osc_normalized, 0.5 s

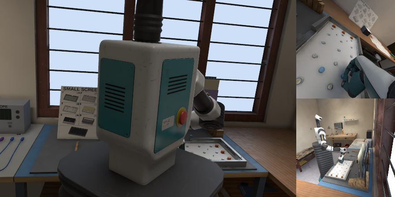R 177 -598 845, 1 0 -100, -86 -50 0, 0, tips 17 39 105, 19 51 107, 7 44 71, -10 40 63, -21 39 57. Base. Camera -355 480 1433, 54 -80 -25, -81 -57 8

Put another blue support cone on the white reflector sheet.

[0.168, 0.080, 0.255, 0.004, -0.001, 0.202, 0.76, -0.002, -0.073, 0.010, -0.011, 0.098, 0.007, 0.000, 0.000, 0.016, 0.000, -0.001, 0.014, -0.001, 0.000, 0.006, 0.000, 0.000, 0.000]
